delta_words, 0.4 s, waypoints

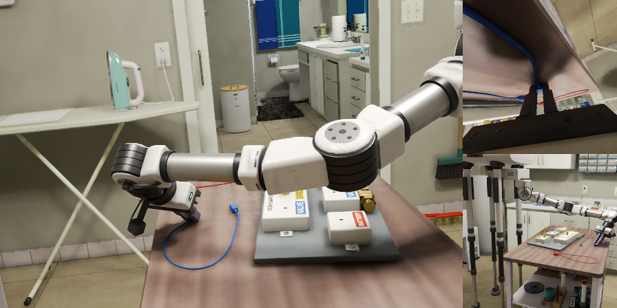R -122 402 972, 32 71 63, -89 -1 46, 12. Base. Camera 420, -2 27 96, 100 9 0

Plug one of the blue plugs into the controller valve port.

R right 1 up 52 away 1 tipnear 11 ccw 1 tipleft 6 close 12 B500500500
